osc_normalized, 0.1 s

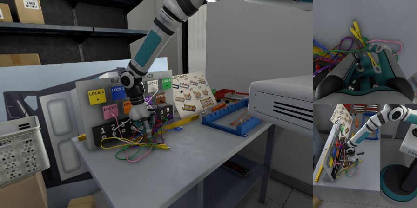R 509 395 71, -3 -18 -98, 25 95 -18, 25, tips 0 16 122, 16 -5 146, -15 -21 75, 12 -15 97, -15 -5 147. Base. Camera -130 504 386, 94 -23 -27, -26 -96 -7

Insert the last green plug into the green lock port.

[-0.001, -0.001, -0.003, 0.000, 0.000, 0.000, 0.60, 0.000, 0.000, 0.000, 0.000, 0.000, 0.000, 0.000, 0.000, 0.000, 0.000, 0.000, 0.000, 0.000, 0.000, 0.000, 0.000, 0.000, 0.000]
